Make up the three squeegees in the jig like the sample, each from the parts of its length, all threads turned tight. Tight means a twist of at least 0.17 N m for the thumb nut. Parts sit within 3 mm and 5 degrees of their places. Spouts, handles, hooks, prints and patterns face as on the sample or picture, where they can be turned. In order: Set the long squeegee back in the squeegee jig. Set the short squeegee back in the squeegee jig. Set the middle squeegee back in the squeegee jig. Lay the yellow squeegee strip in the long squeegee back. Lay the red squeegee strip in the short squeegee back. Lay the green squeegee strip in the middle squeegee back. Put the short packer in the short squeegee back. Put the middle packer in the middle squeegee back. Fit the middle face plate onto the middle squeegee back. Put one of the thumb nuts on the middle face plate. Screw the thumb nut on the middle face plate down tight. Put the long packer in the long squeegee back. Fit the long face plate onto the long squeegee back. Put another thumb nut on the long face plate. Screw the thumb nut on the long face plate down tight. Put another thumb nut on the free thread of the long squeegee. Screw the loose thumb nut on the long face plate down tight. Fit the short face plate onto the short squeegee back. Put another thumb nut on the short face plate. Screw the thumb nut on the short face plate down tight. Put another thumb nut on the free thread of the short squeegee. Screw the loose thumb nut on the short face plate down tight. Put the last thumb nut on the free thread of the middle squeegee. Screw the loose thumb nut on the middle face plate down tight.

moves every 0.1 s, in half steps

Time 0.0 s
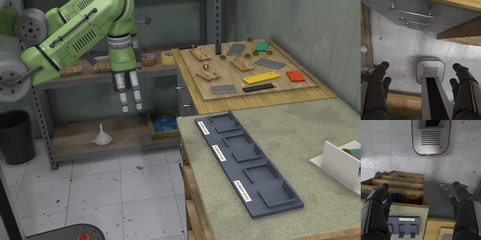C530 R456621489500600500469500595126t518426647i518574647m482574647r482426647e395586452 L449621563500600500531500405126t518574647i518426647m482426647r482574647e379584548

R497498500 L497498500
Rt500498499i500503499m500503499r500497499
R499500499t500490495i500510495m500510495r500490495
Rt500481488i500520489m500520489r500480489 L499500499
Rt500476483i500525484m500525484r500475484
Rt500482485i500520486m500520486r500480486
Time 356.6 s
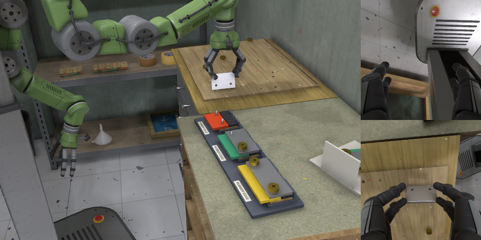C530 R530632548500600500401500488055t519462646i518533646m482541647r482461647e465583509 L368729562464591478553500415126t518574647i518426647m482426647r482574647e346614554

hold
Rt500498501i500502501m500493500r500507500
Rt500493502i500511503m500503502r500497502
Rt500476503i500526504m500518503r500481503
Rt500470501i500531501m500526501r500473501
Rt500473498i500530498m500529498r500470498
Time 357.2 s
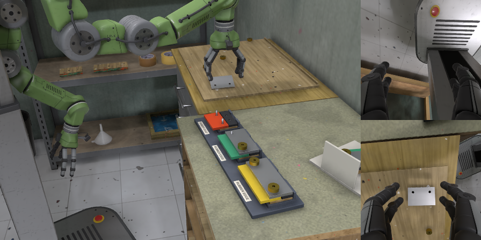C530 R530632548500600500401500488098t519441650i518555650m482555650r482446650e465583509 L368729562464591478553500415126t518574647i518426647m482426647r482574647e346614554

Rr500480497
Rt500496499
Rt500499500
Rt500499500
hold
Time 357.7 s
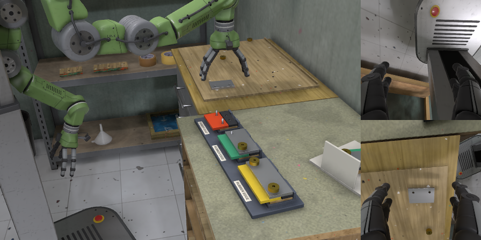C530 R530632548500600500401500488126t519427647i518573647m482573647r482426647e465583509 L368729562464591478553500415126t518574647i518426647m482426647r482574647e346614554

Rt500509500i500496500m500496500r500505500
R499500499500498500500t500512500i500490500m500490500r500511500
R499500499500492500500i500489500m500489500r500511500
R499500499500482500500t500508499i500490499m500490499r500510499
R499500499500472500500t500505499i500490499m500490499r500510499
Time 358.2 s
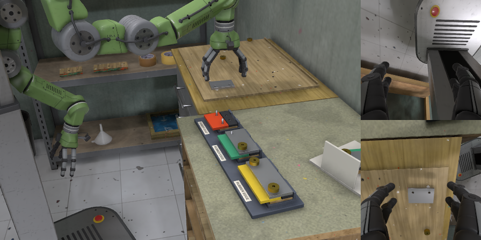C530 R530632548500600500402500482106t519439647i518562647m482562647r482438647e465583508 L368729562464591478553500415126t518574647i518426647m482426647r482574647e346614554

R499500499500462500500t500505500i500490500m500489500r500511500
R499500499500456500500t500505500i500489500m500488500r500512500
R499500499501450499500t500506500i500488500m500488499r500512499
R497502500501450499500t500507500i500489496m500488495r500512495
R497502500500450500500t500508500i500488492m500488490r500512490
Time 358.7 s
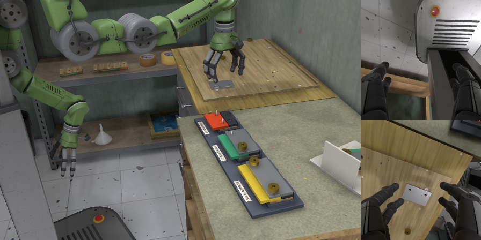C530 R530632548500600501416500445081t519448647i518545646m482544645r482456645e465582508 L368729562464591478553500415126t518574647i518426647m482426647r482574647e346614554

R499502499500450500500t500508499i500491490m500494493r500506493
R499500499500448500500t500508496i500495493m500496493r500504493
R499502499500448500500t500509492i500497495m500498496r500502496
R499500499500450500500i500499497
R499502499500450500500t500505493
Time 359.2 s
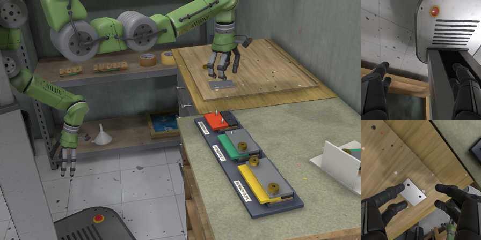C530 R530633548500600500449500414057t519461640i518535636m482535635r482465635e465580508 L368729562464591478553500415126t518574647i518426647m482426647r482574647e346614554

R499502499501450499500t500504497i500499500m500499500r500501500
R499502499501450499500t500503501i500495499m500494499r500506499
R499500499500450500500t500501499i500500499m500500499r500500499
R499500499499454499500t500501499i500498499m500498499r500502499
R499500499499460499500t500500497i500503500m500503500r500497500
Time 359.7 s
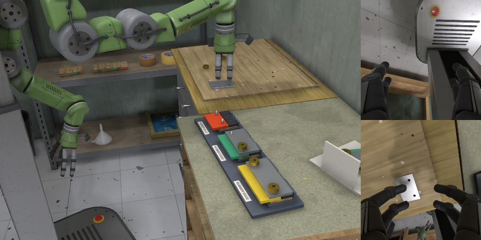C530 R530634548500600500491500400052t519465637i518533634m482533634r482467634e465578508 L368729562464591478553500415126t518574647i518426647m482426647r482574647e346614554

R499502499500468500500t500500498
R497500500500476500500
R499500499500484500500
hold
hold
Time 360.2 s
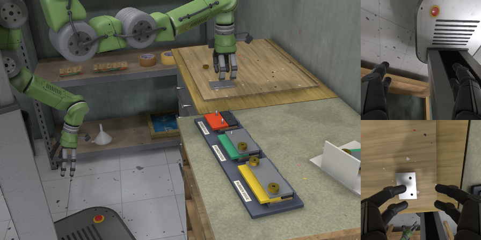C530 R530634548500600500511500401053t519465635i518535634m482535634r482465634e465578508 L368729562464591478553500415126t518574647i518426647m482426647r482574647e346614554

hold
R496492510501498499500
R493488521
R492492537
R491500544
